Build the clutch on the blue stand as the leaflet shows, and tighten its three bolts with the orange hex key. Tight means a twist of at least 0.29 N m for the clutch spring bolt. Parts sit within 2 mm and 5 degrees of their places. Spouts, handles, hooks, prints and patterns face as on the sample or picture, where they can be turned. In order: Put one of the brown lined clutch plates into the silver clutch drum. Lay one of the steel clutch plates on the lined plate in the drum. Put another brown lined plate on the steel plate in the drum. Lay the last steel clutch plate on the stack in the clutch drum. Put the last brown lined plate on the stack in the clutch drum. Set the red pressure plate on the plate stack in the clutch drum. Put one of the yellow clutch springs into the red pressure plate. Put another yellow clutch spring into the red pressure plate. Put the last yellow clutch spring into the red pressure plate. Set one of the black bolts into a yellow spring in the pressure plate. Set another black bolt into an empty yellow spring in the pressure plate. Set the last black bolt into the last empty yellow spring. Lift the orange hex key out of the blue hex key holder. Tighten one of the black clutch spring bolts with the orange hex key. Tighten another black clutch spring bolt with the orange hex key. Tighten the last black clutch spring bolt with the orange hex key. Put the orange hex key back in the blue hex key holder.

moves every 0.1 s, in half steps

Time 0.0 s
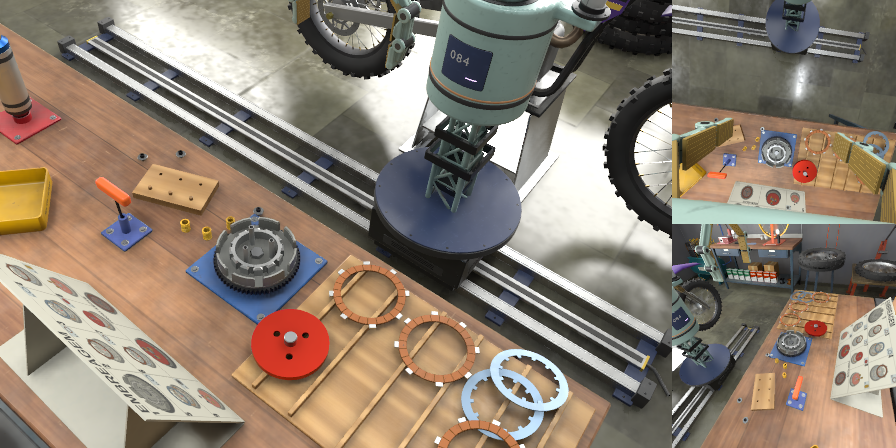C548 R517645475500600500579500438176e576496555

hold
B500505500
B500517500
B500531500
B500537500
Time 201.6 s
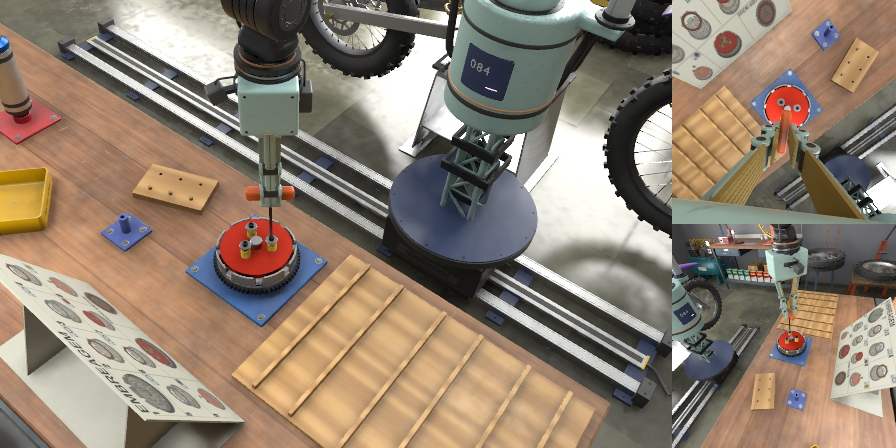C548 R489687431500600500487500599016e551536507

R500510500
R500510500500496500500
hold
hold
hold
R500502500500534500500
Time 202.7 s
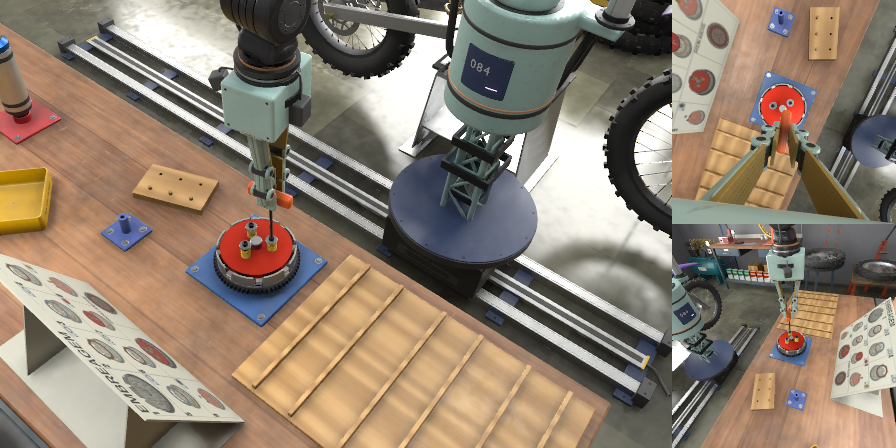C548 R489688431500600500549500587016e551537507

R500504500500584500500
R498504499500584500500
R498504499500584500500
R498504499500584500500
R500504500500584500500
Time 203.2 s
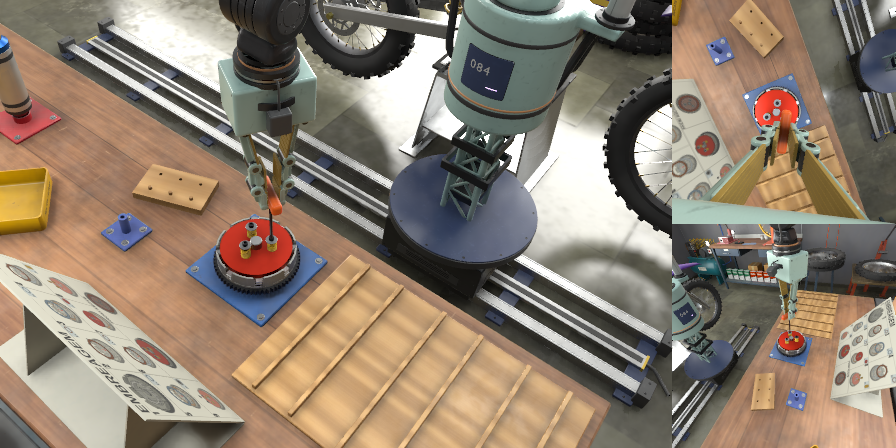C548 R489688431500600500596500530016e551537507

R500504500500584500500
R499506502500584500500
R499506502500584500500
R497506500500584500500
R500506500500584500500
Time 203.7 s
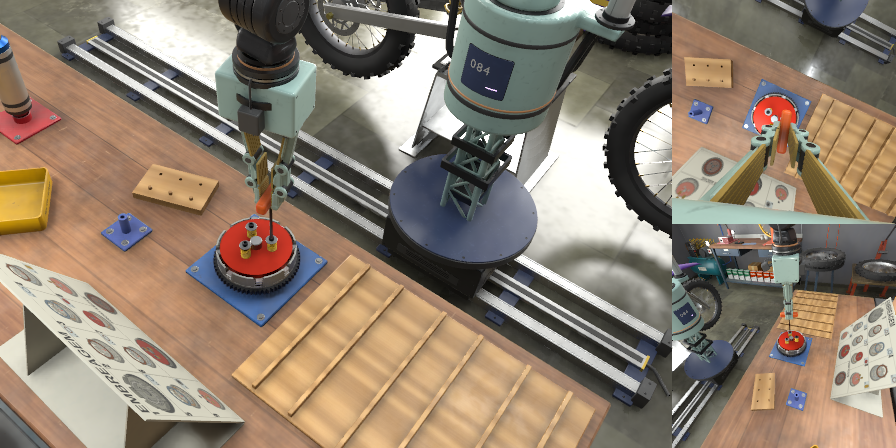C548 R488688431500600500590500456016e550537507

R500506500500584500500
R500506500500584500500
R500506500500584500500
R500506500500584500500
R499506502500584500500
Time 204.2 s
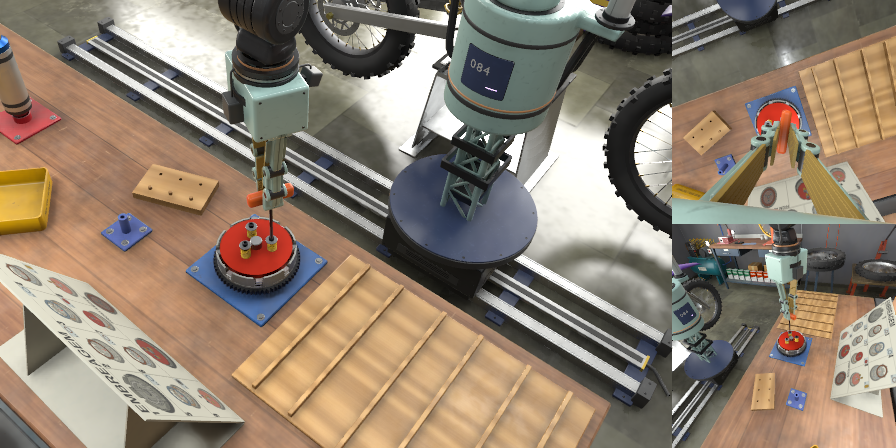C548 R488688431500600500535500406016e550537507

R499506502500584500500
R500506500500584500500
R502506501502586501500
R500506500502584501500
R499506502500584500500
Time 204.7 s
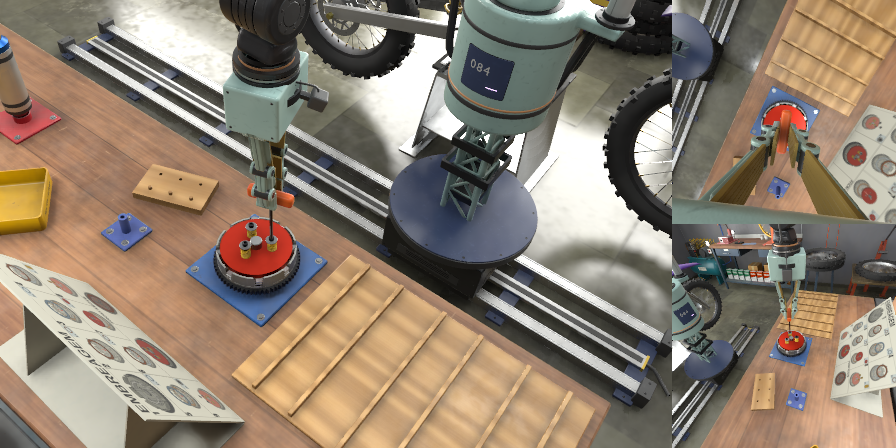C548 R488688431500600500461500408016e551537507

R499506502500584500500
R500506500500586500500
R500506500502586501500
R502506501502578501500
R500506500500558500500
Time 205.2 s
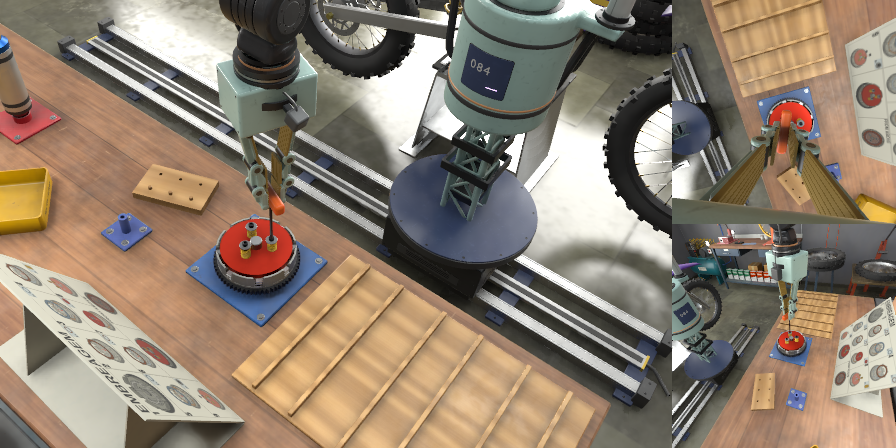C548 R489688432500600500409500458016e551537507

R500500500500494500500
hold
hold
hold
hold
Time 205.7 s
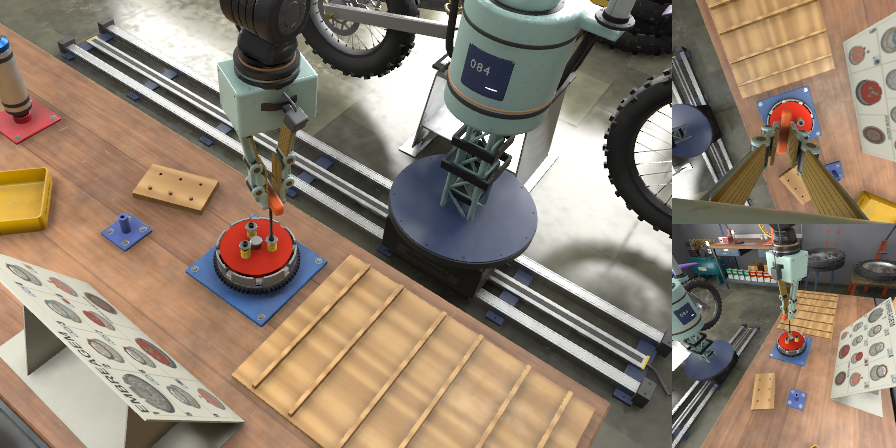C548 R489688432500600500410500455016e551537507

R500502500500530500500
R500502500500556500500
R500502500500546500500
hold
hold
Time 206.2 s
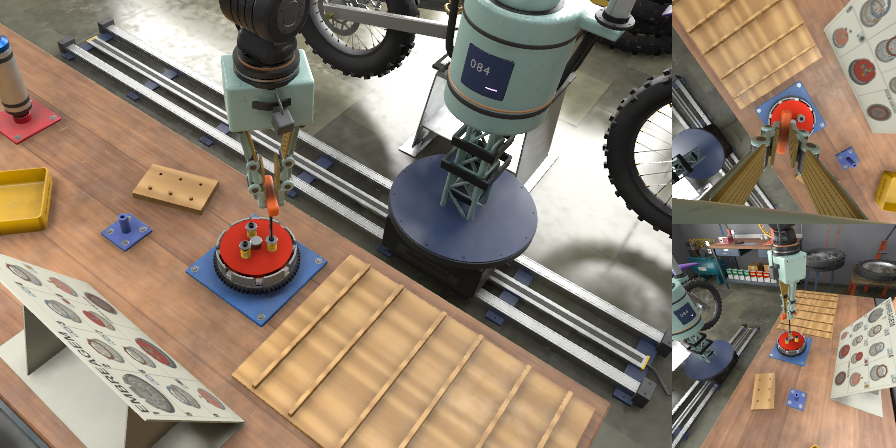C548 R488688432500600500402500479016e550537507

hold
R498502499500494500500
R500502500500486500500
hold
R500502500
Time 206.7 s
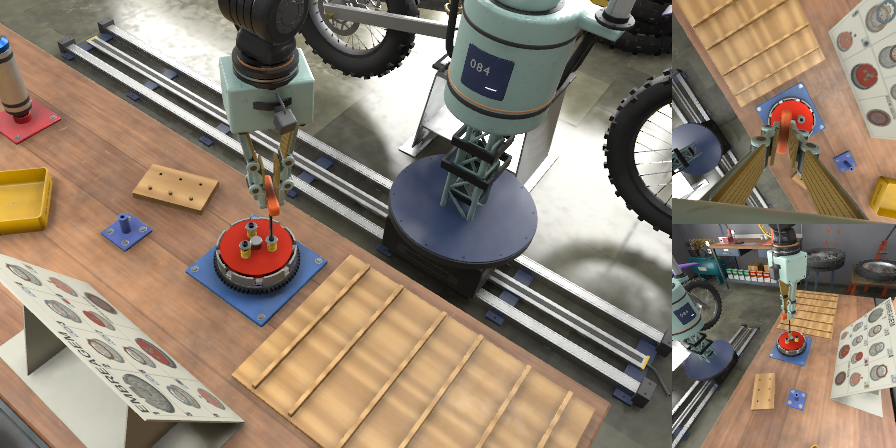C548 R488688432500600500404500474016e550537507

R500502500500498500500
hold
hold
R500488500
R498476499
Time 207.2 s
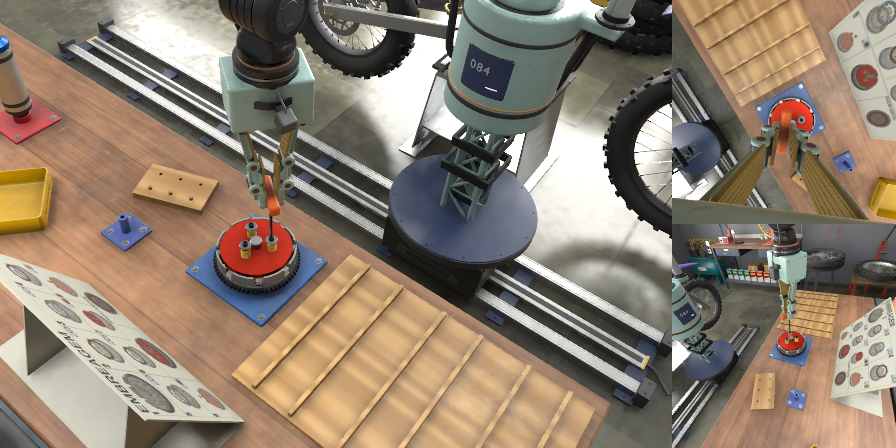C548 R488688432500600500404500473016e551537507

R492470497500494500500
R483478492500484500500
R471490488500474500500
R464498485500468500500
R459502482500466500500
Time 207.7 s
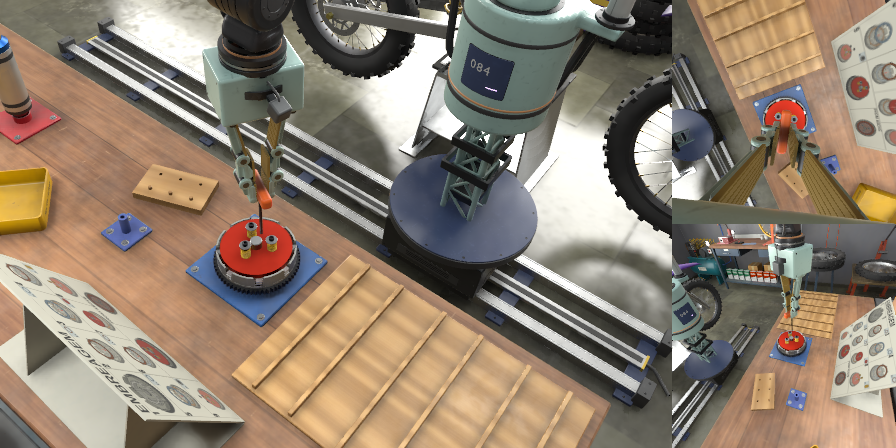C548 R483683430500600500410500457016e549538507

R462504484499466502500
R471508488499476502500
R484514495499486502500
R494512498
hold
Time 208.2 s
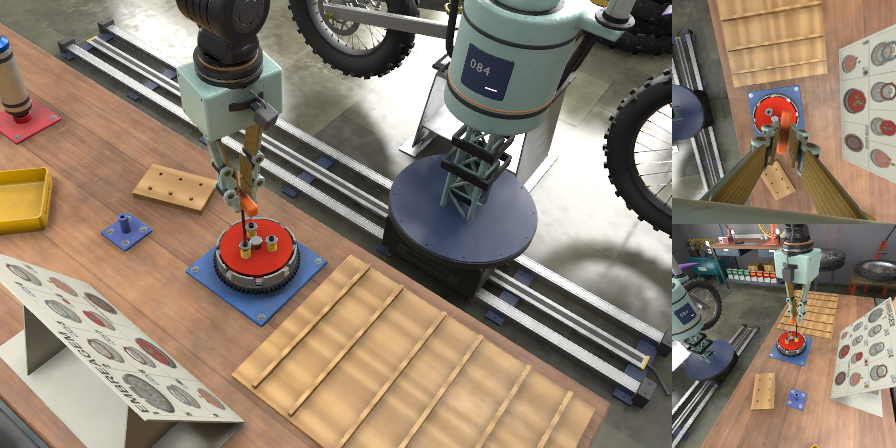C548 R477685427501600501419501441016e544544505

R500498500
hold
hold
hold
R500498500500466500500
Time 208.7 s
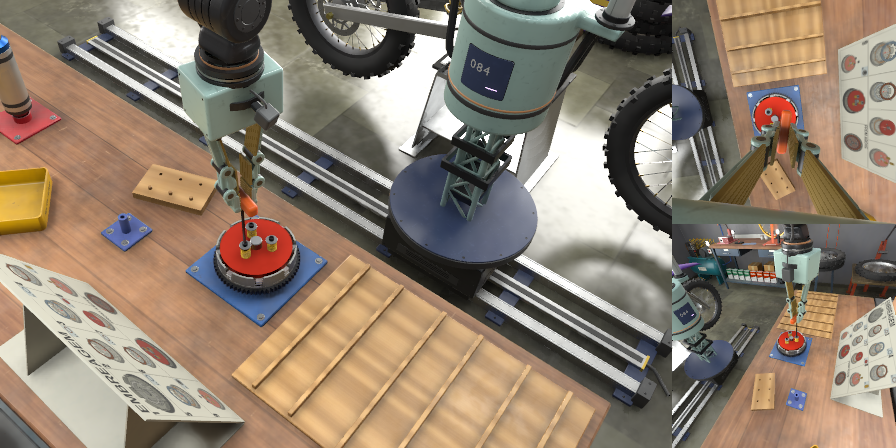C548 R477685427500600500419500441016e545544505

R500500500500430500500
R500500500500414500500
R500500500500414500500
R501500498500414500500
R501500498500414500500
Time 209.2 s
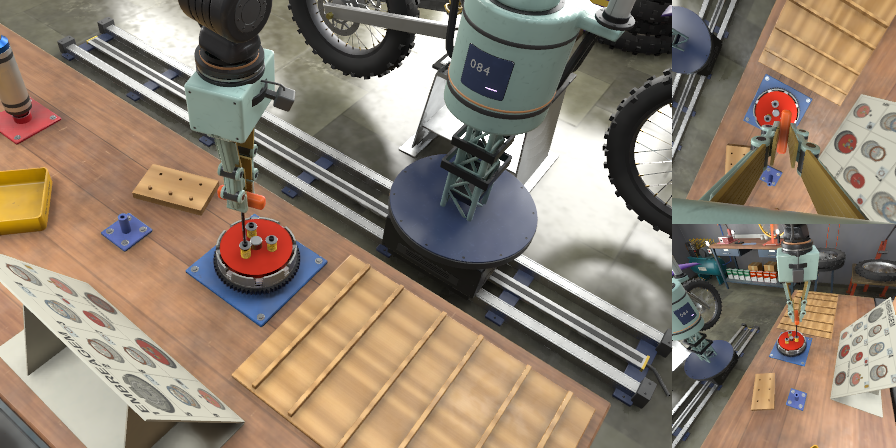C548 R477685427500600500476500403016e545543505

R498500499500414500500
R500500500500414500500
R500500500500414500500
R500500500500414500500
R500498500500414500500
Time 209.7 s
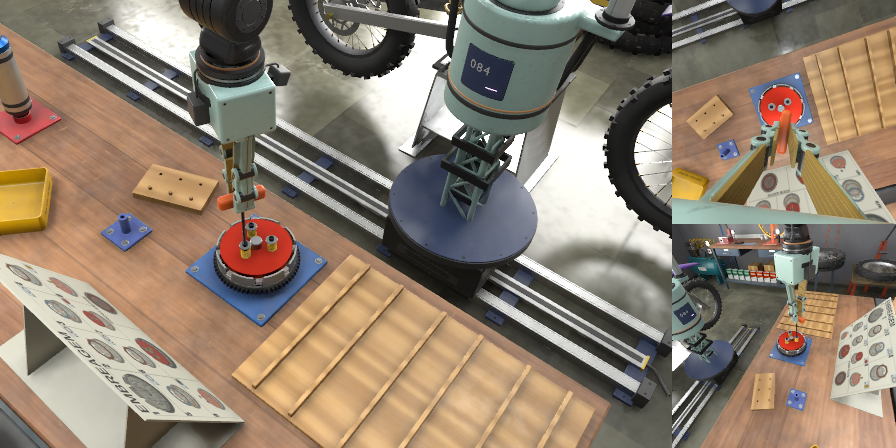C548 R477685427500600500551500414016e545543505

R501500498500412500500
R501500498500412500500
R500500500500414500500
R500500500500414500500
R500500500500414500500
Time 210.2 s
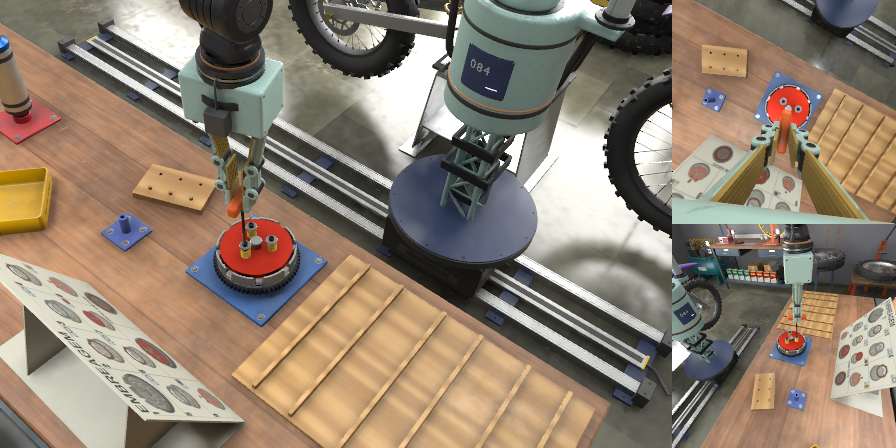C548 R477685427500600500597500475016e545543505

R502500501500414500500
R502500501500414500500
R500498500500412500500
R500500500500412500500
R502500501500412500500
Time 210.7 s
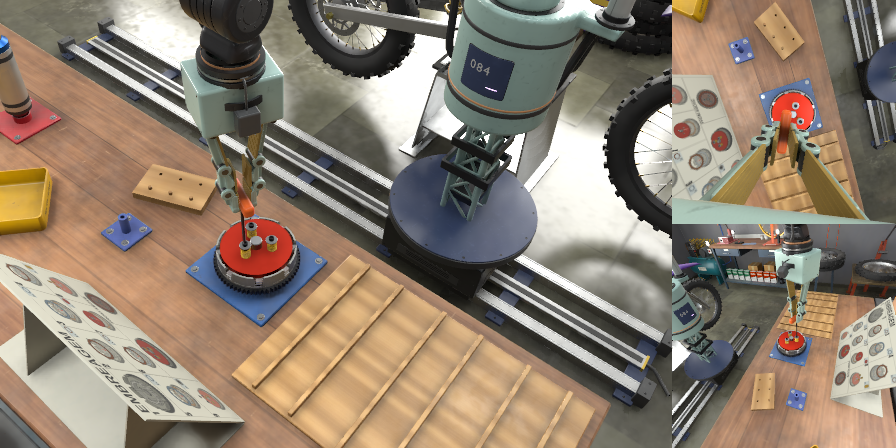C548 R477685427500600500586500551016e545543505

R502500501500414500500
R500500500500414500500
R500500500500414500500
R500500500500414500500
R500500500500414500500
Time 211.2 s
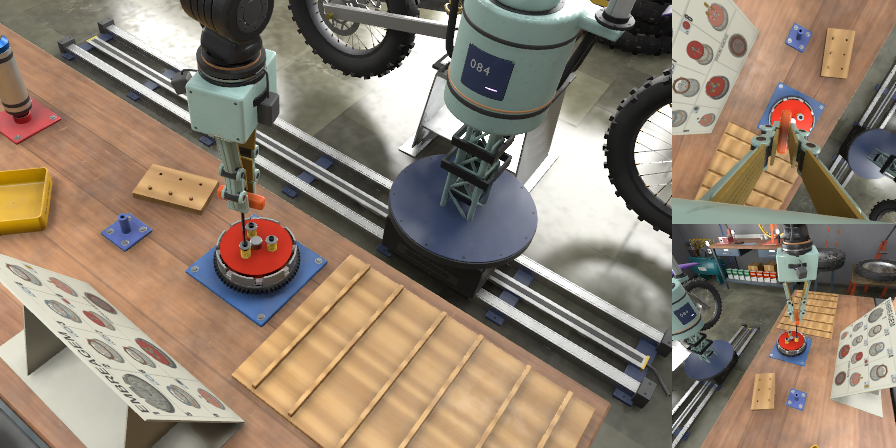C548 R478685427500600500525500597016e545543505

R500500500500416500500
R500500500500416500500
R500498503500416500500
R499500502500420500500
R500502500500444500500
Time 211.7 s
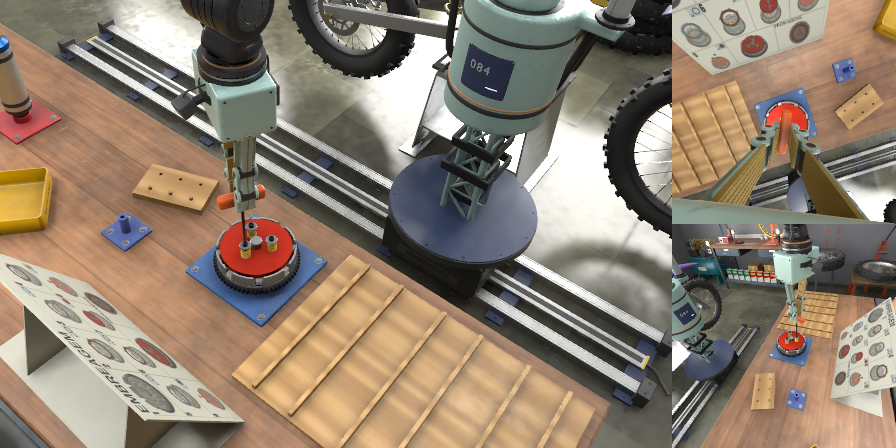C548 R478685427500600500452500588016e545543505

R500506500500476500500
R500506500
R500506500
R500504500500500500500
hold
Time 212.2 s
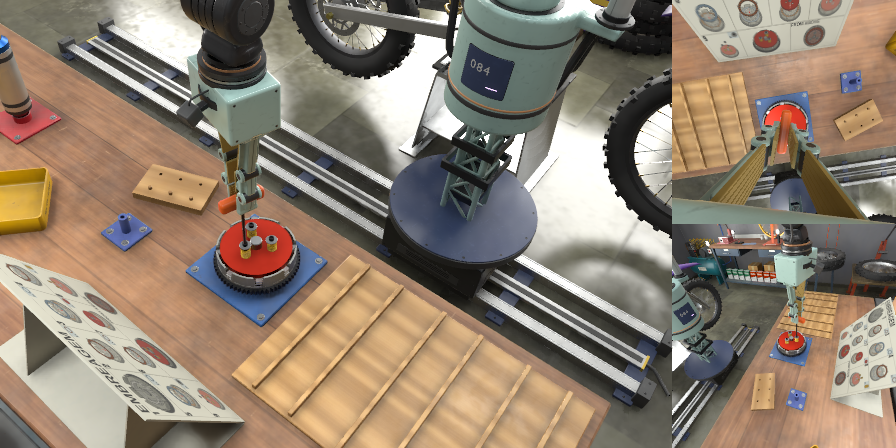C548 R478686427500600500443500582016e545543505

hold
R500502500500534500500
R500502500500568500500
R500502500500584500500
R498502499500586500500
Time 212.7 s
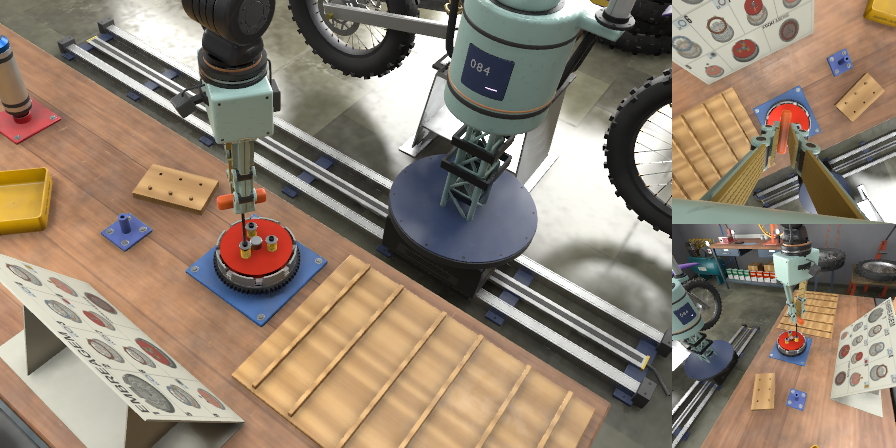C548 R478686427500600500477500597016e545543505

R500502497500586500500
R498502499500584500500
R498500499500584500500
R500500500498586499500
R500502500499586502500
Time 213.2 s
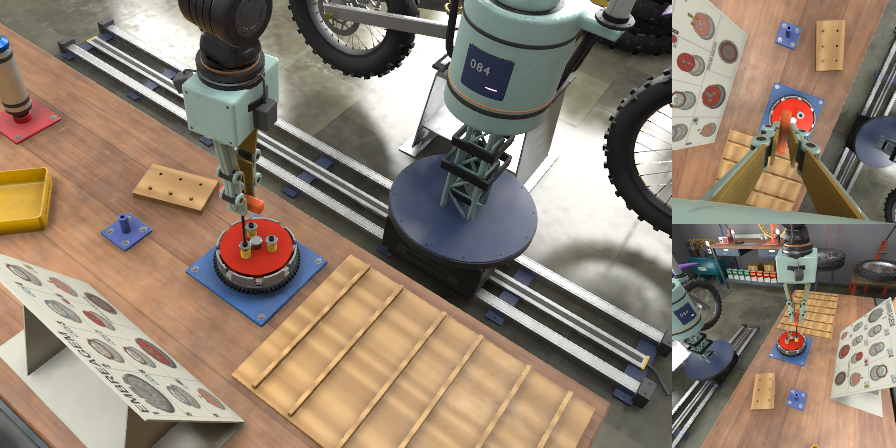C548 R477687427501600500552500586016e544544505

R500502500499584502500
R498502499500582500500
R498502499500584500500
R498502499500586500500
R500502500499586502500
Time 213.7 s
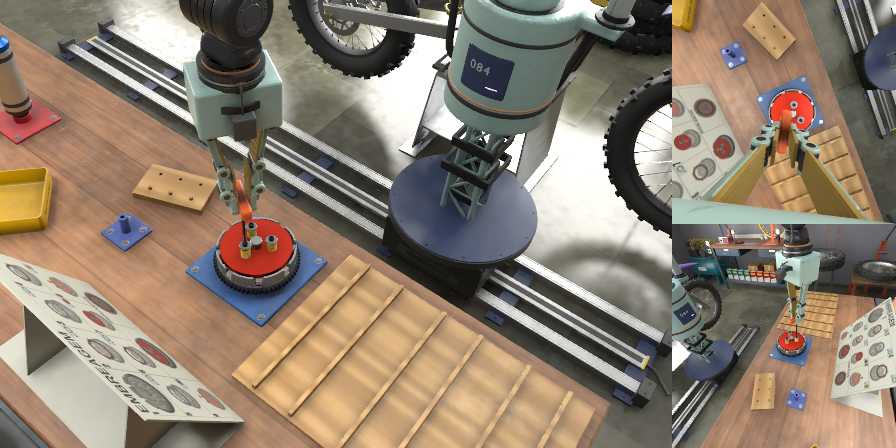C548 R477687427500600500596500526016e545544504

R498502499500584500500
R498502499500584500500
R498500499500584500500
R499500502499586502500
R500500503499586502500
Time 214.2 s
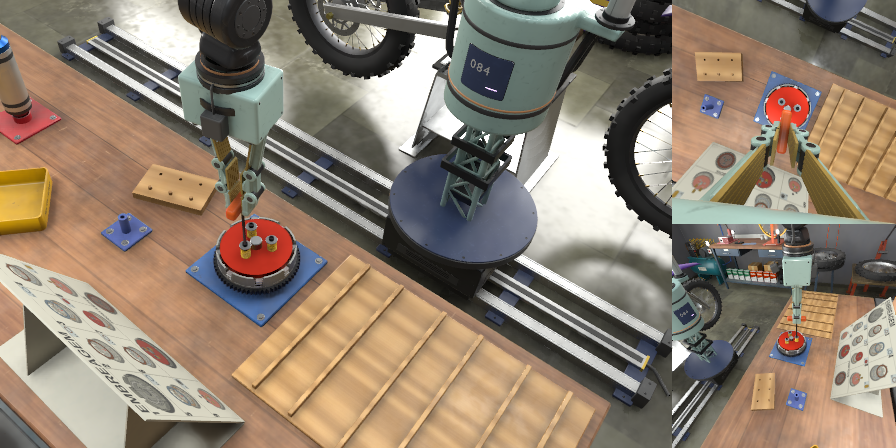C548 R477687427500600500588500452016e544544504

R499500502499584502500
R498500499500584500500
R498500499500584500500
R498500499500586500500
R499500502499586502500
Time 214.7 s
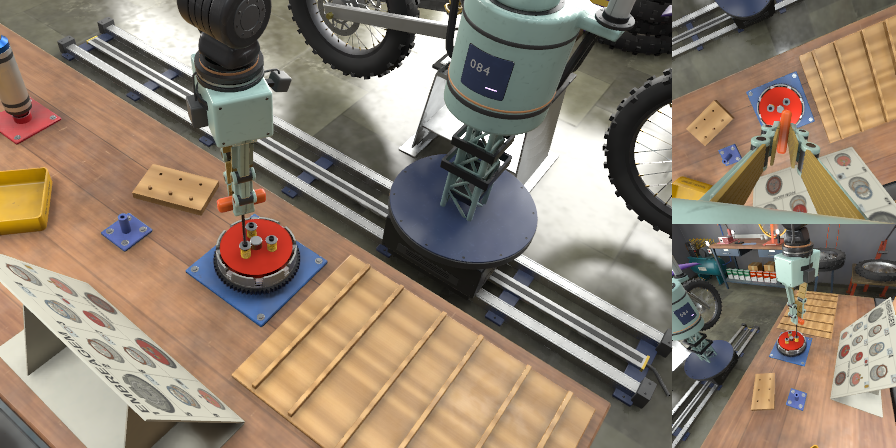C548 R477687427500600500530500405016e544545504

R500500503499584502500
R500500500499584502500
R500500500500584500500
R500500500500584500500
R500500500500586500500
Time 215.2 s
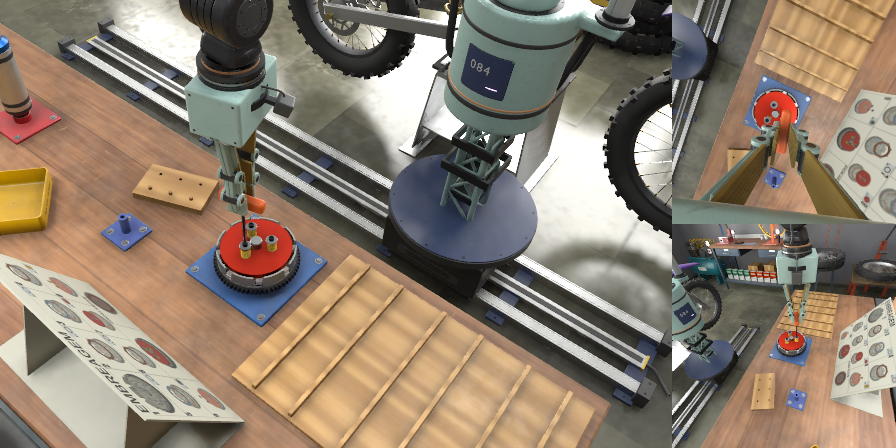C548 R477687427500600500456500410016e544544505

R500502500499586502500
R500502500500584500500
R500500500498584499500
R500500500498584499500
R502500501499586502500
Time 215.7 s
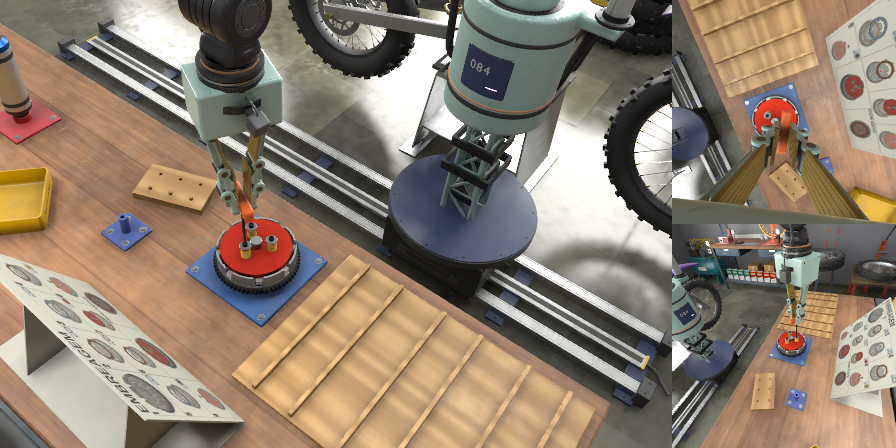C548 R477687427500600500406500466016e544544505

R500500500499584502500
R500500500500584500500
R498500499498584499500
R500500500500576500500
R500500500499544502500
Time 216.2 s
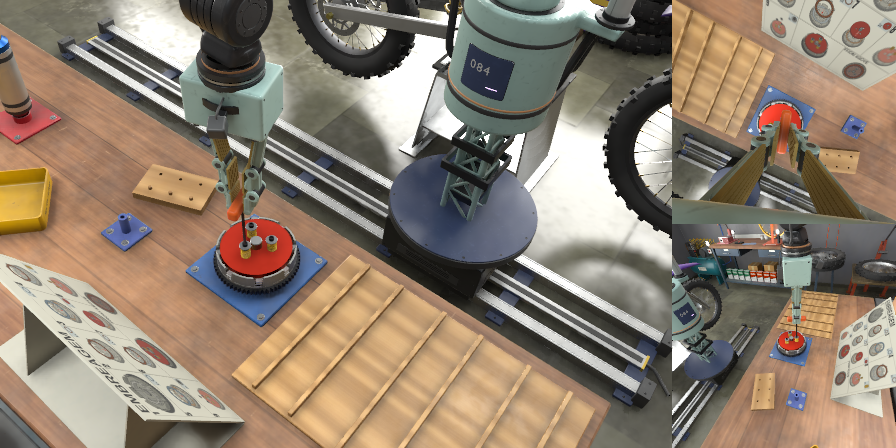C548 R477687427500600500408500538016e544544505

hold
R500500500500502500500
hold
hold
R500494500
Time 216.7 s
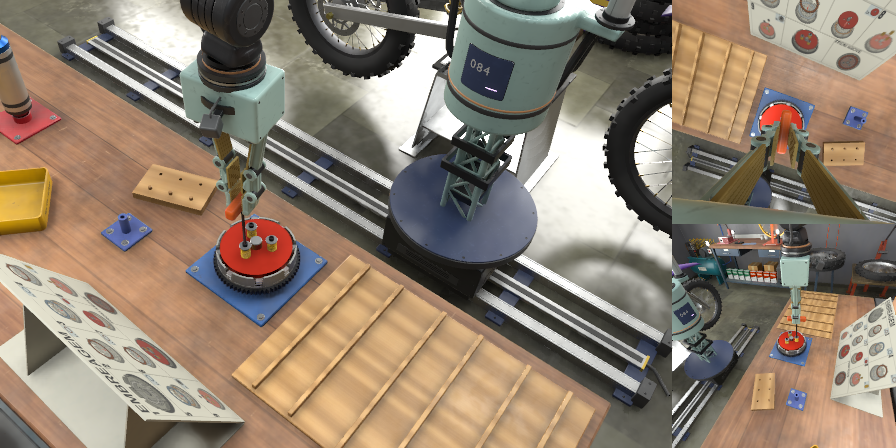C548 R477687427500600500410500544016e545544505

R500488500500494500500
R500488500500466500500
R500496500500436500500
R498500499500420500500
R498502499500416500500
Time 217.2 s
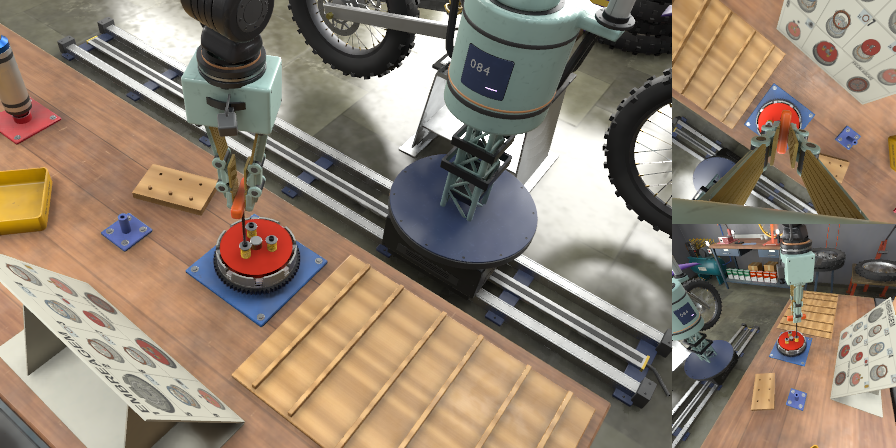C548 R477686427500600500400500508016e545543505

R500500500500416500500
R500500500500416500500
R500500500500418500500
R499500502500416500500
R499500502500416500500
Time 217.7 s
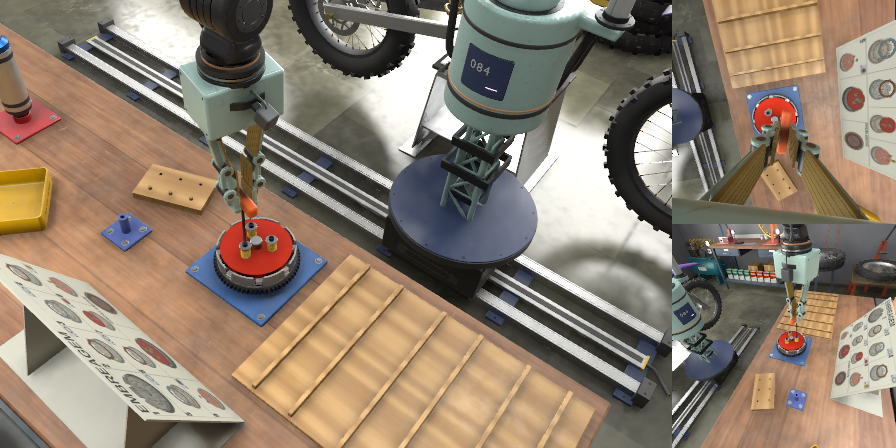C548 R477686427500600500422500437016e545543505

R500498500500416500500
R500498497500416500500
R500500497500416500500
R500502500500416500500
R500500500500416500500
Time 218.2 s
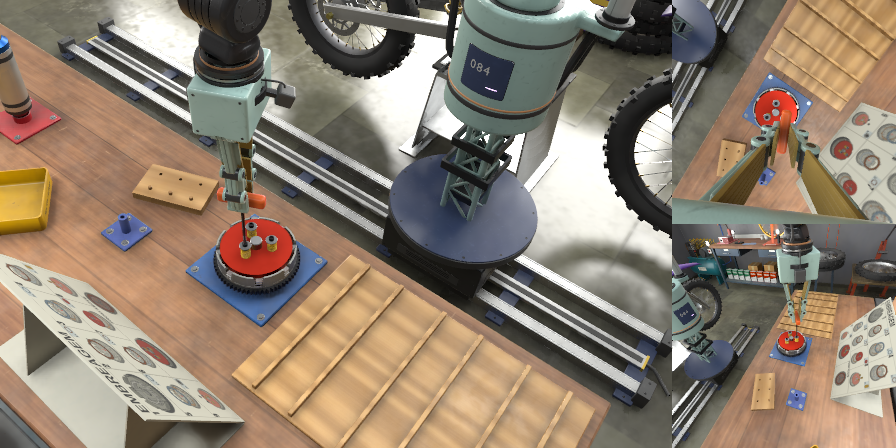C548 R477686427500600500486500401016e545544505

R500500500499416502500
R500500500500416500500
R500500500502416501500
R500500500502416501500
R501500498500416500500
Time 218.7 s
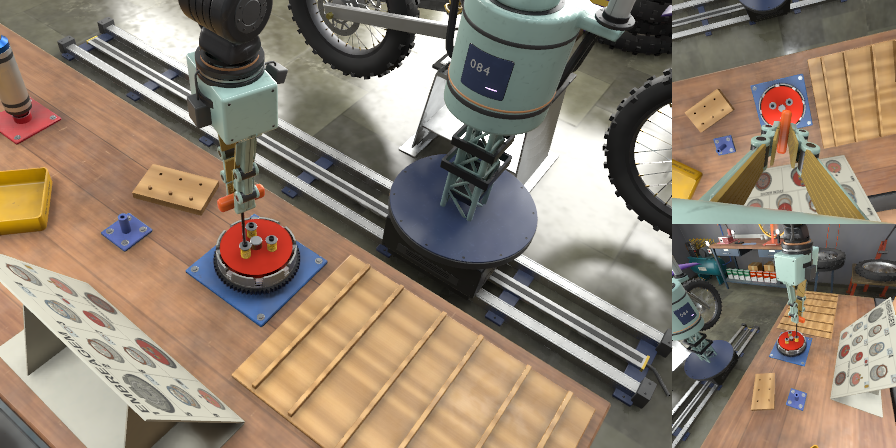C548 R477685427500600500558500419016e545544505

R501500498500416500500
R500500500500416500500
R502500501500416500500
R500500500500416500500
R500498500500416500500
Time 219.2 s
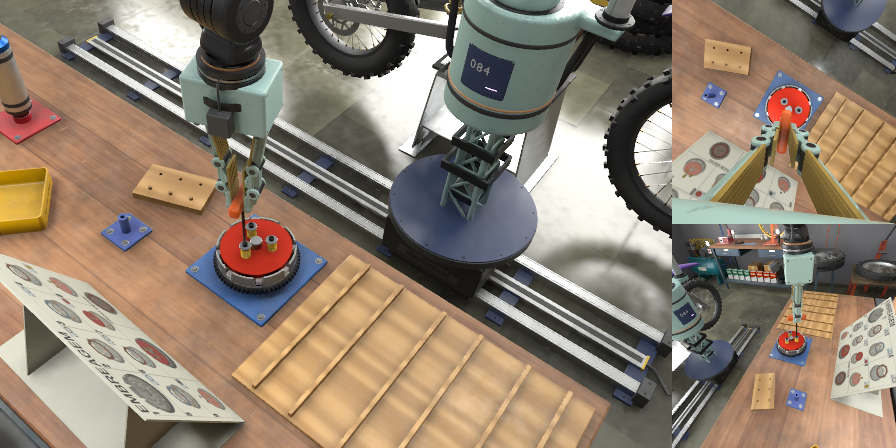C548 R477686427500600500598500481016e545543505

R500500500500416500500
R502500501500416500500
R502500501500416500500
R500500500500416500500
R500498500500416500500
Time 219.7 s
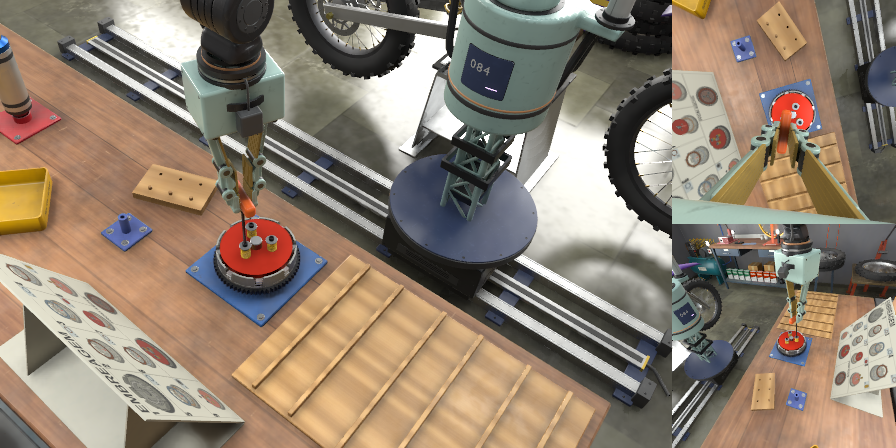C548 R477685427500600500584500554016e545543505

R500500500500416500500
R502500501500416500500
R500500500500416500500
R500500500500416500500
R500500500500416500500
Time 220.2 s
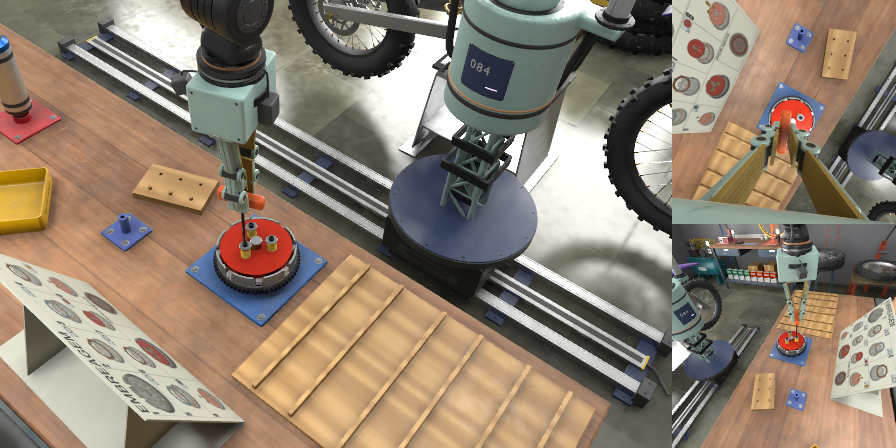C548 R477685427500600500524500597016e545543505

R502500501500420500500
R500504500500446500500
R500508500
R500510500500496500500
hold
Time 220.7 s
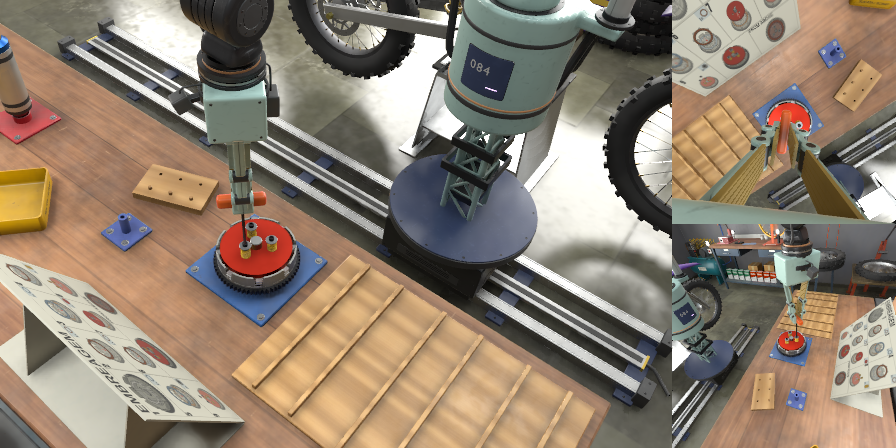C548 R478687427500600500485500599016e545544505

hold
hold
R498500499500534500500
R500500500500566500500
R500500500500582500500
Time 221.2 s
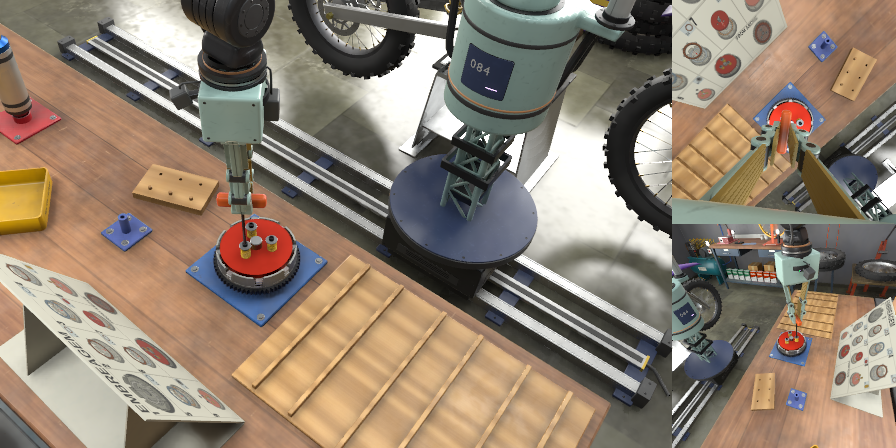C548 R478687427500600500507500600016e545544505

R500500500500584500500
R500500500500584500500
R498500499500584500500
R498500499500584500500
R498500499500584500500
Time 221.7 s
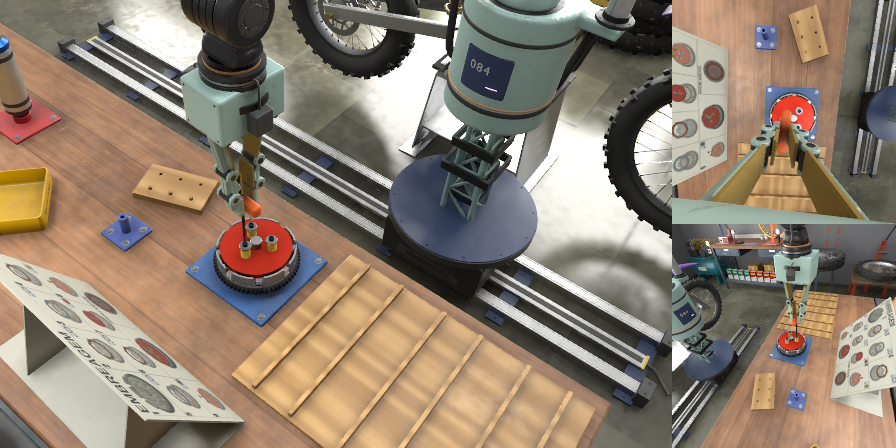C548 R477687427500600500574500568016e545544504

R500500500500584500500
R500500500499584502500
R500502500499584502500
R500502500500584500500
R498502499500584500500
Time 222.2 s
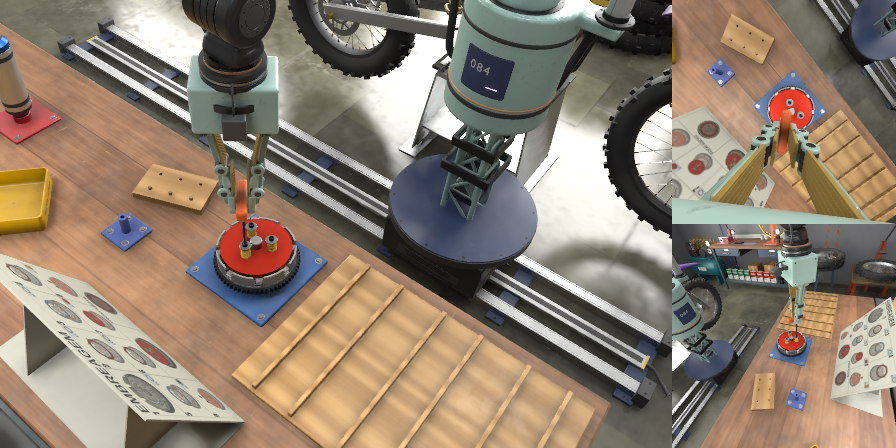C548 R477687427500600500600500498016e545544504

R498502499500584500500
R500502500500584500500
R500502500498584499500
R499502502497584500500
R499500502499584502500
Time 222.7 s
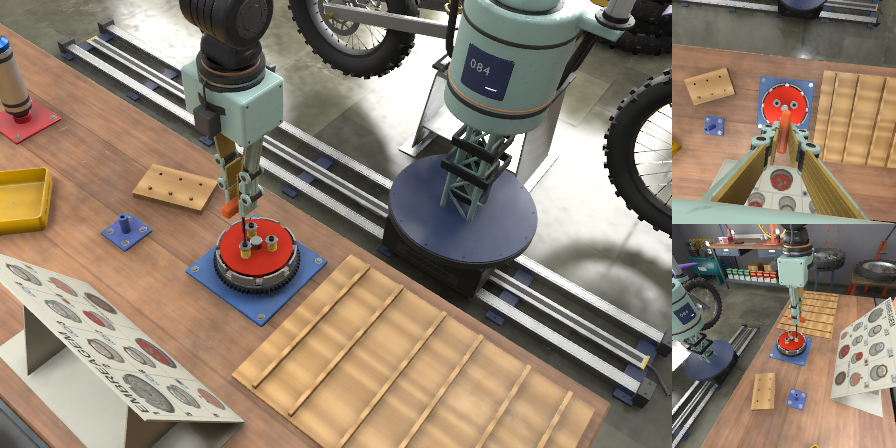C548 R477687427500600500572500430016e545544505

R498500499500584500500
R498502499500584500500
R500502500500584500500
R500500500499584502500
R500502500500584500500
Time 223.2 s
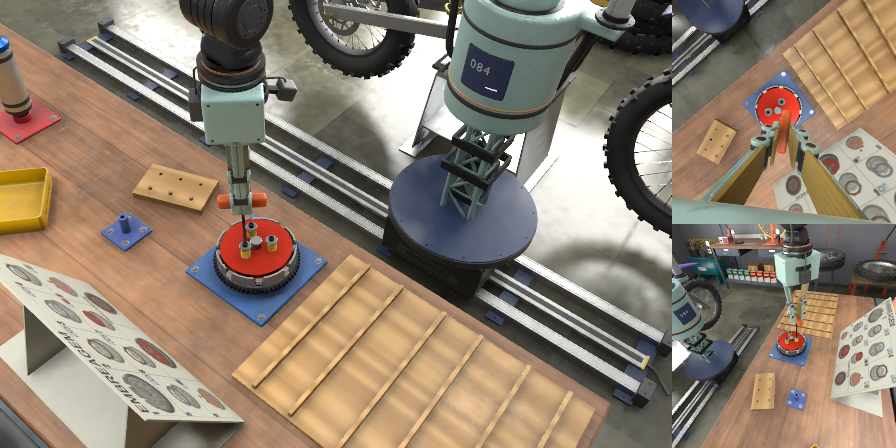C548 R477687427500600500504500400016e545544504

R500502500497584500500
R499502502497584500500
R500502500500584500500
R498502499500584500500
R500502500500584500500
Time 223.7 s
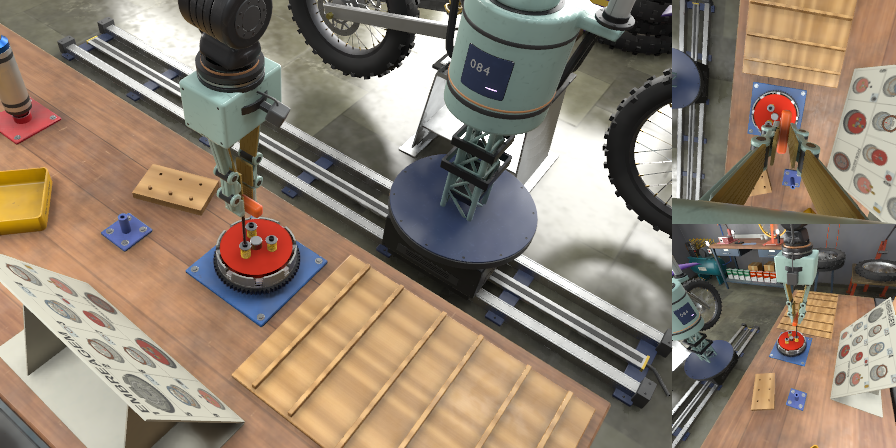C548 R477687427500600501434501425016e544545504

R502502501499584502500
R500502500499586502500
R500502500500584500500
R500502500500584500500
R500502500498584499500
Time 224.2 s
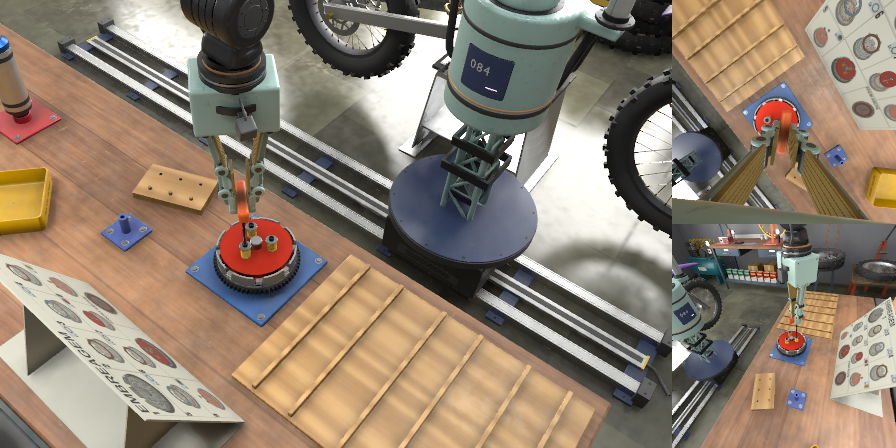C548 R477687427500600500400500491016e545544505

R500502500500584500500
R500502500500580500500
R500502500500554500500
hold
R498502499500504500500
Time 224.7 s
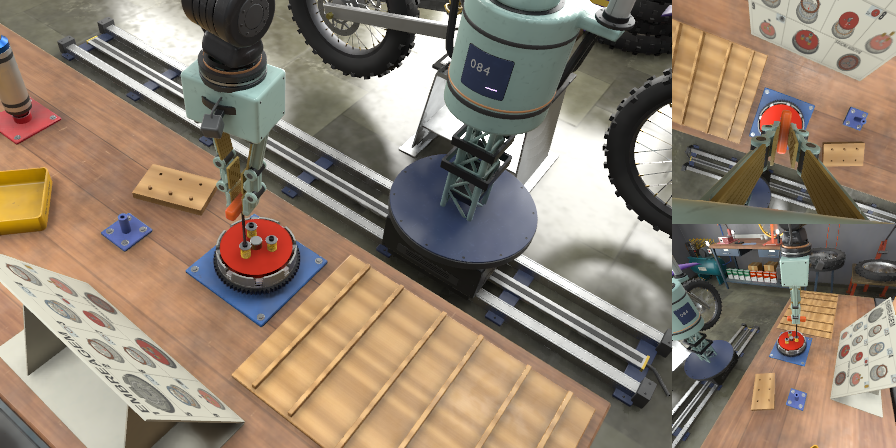C548 R477687427500600499410500544016e545544505

hold
hold
R500494500
R500488500500494500500
R500488500500466500500
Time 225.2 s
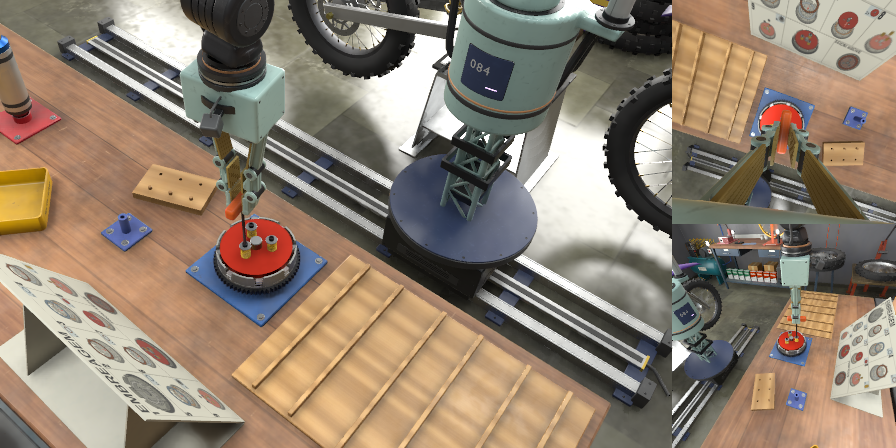C548 R477686427500600500410500543016e545543505

R498496499500436500500
R500500500500418500500
R500500500500416500500
R500498500500418500500
R498500499500418500500
